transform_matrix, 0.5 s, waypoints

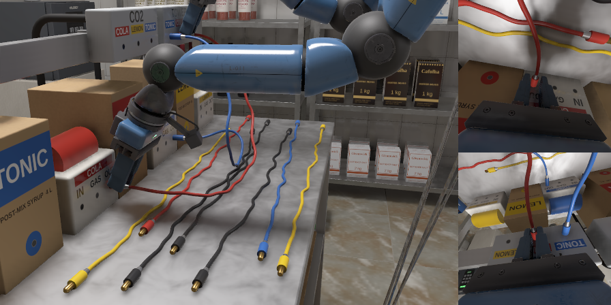R 653 -113 286, 41 0 -91, 0 100 0, 12. L 651 264 52, 43 0 -90, 0 100 0, 21. Base. Camera 263 974 364, 24 -92 -31, -97 -26 0
right matrix: -0.910 -0.001 0.415 0.653 -0.002 1.000 -0.001 -0.113 -0.415 -0.002 -0.910 0.286; gripper: 0.012
left matrix: -0.904 -0.002 0.429 0.651 -0.003 1.000 -0.003 0.264 -0.429 -0.004 -0.903 0.052; gripper: 0.021
base: 0.000 0.000 0.000

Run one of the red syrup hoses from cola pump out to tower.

right matrix: -0.902 0.004 0.433 0.661 0.003 1.000 -0.002 -0.113 -0.433 0.000 -0.902 0.286; gripper: 0.000
left matrix: -0.906 -0.002 0.424 0.655 0.000 1.000 0.003 0.263 -0.424 0.003 -0.906 0.048
base: 0.001 0.000 0.000
